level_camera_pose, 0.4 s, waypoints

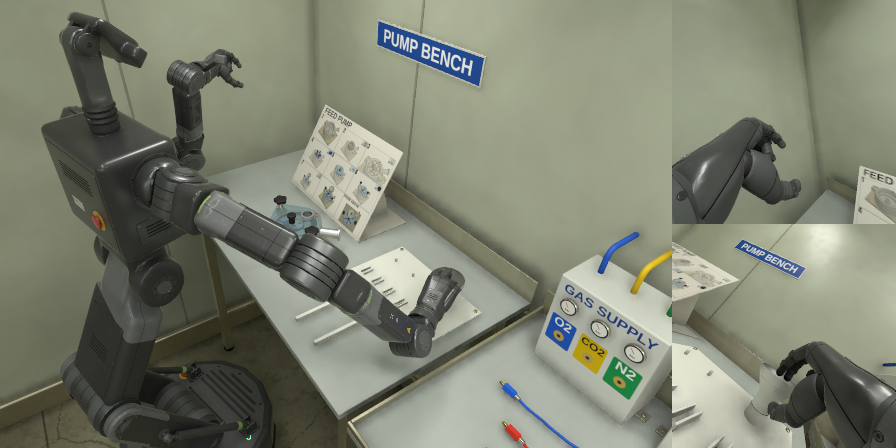R 258 825 861, 42 61 68, 32 -80 51, 38, tips 15 15 124, 24 68 126, 6 68 125, -10 40 66, -21 40 59. L -288 481 1407, 52 64 56, 14 59 -80, 34, tips 15 -13 124, 15 -81 126, 6 -43 74, -10 -41 66, -21 -39 60. Base. Camera 910, 0 59 81, 100 0 0
R564706465542561568532420551038t500500500i500500500m500500500r500500500l500500500 L428620602552564556514559420034t500500500i500500500m500500500r500500500l500500500 B500500500

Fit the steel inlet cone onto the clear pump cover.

R564709465542561568532420551030t500501499i500490500m500492500 L428620602551565556514559420033t499501500i499499500r500500499
